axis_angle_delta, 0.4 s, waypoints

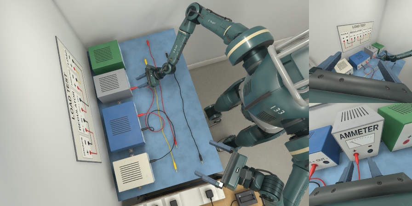R 495 -423 78, 82 -20 -53, -23 -97 2, 42. L 425 100 496, 58 -75 -30, -81 -56 -18, 110. Base. Camera 560 69 1291, -7 -27 -96, -90 43 -5

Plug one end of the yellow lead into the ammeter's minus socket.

right position: -4.9 -5.3 -0.8; rotation: 0.02 0.02 -1.00 24.3
left position: 0.0 0.0 0.0
base: 0.0 0.0 0.0
